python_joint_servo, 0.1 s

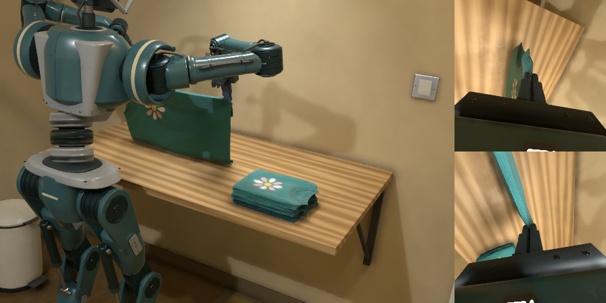R joints 106 53 -102 114 -99 77 -28, 487 -218 1063, 34 0 -94, 94 -1 34, 3. L joints 119 50 -118 114 -94 68 -26, 486 217 1062, 35 0 -94, 94 1 35, 4. Torso joints 444. Base. Camera -1128 -1087 1544, 83 44 -35, 49 -87 7
right.servo_j([1.849, 0.928, -1.776, 1.982, -1.720, 1.348, -0.483])
right.gripper.move(0.003)
left.servo_j([2.079, 0.875, -2.065, 1.987, -1.632, 1.191, -0.461])
left.gripper.move(0.004)
torso.move(0.444)
base.move(0.000, 0.000, 0.000)

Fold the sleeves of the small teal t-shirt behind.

right.servo_j([1.818, 0.957, -1.797, 2.060, -1.767, 1.337, -0.427])
right.gripper.move(0.001)
left.servo_j([2.063, 0.900, -2.097, 2.066, -1.691, 1.171, -0.396])
left.gripper.move(0.001)
